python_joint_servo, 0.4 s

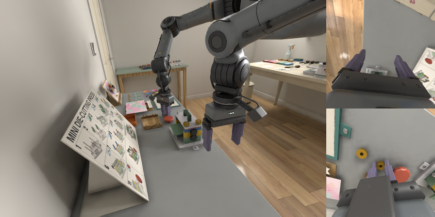R joints 79 34 -123 92 -51 -10 -67, 430 -220 19, -1 0 -100, -57 82 0, 24. L joints 89 51 -114 119 -68 -12 65, 374 251 147, 0 0 -100, 100 0 0, 83. Torso joints 596. Base. Camera 606 572 439, -18 -89 -42, -97 23 -7
right.servo_j([1.378, 0.593, -2.148, 1.611, -0.897, -0.181, -1.171])
right.gripper.move(0.024)
left.servo_j([1.548, 0.897, -1.987, 2.078, -1.195, -0.217, 1.139])
left.gripper.move(0.083)
torso.move(0.596)
base.move(0.000, 0.000, 0.000)

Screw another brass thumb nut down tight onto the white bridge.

right.servo_j([1.476, 0.605, -2.164, 1.711, -0.943, -0.158, -1.339])
right.gripper.move(0.014)
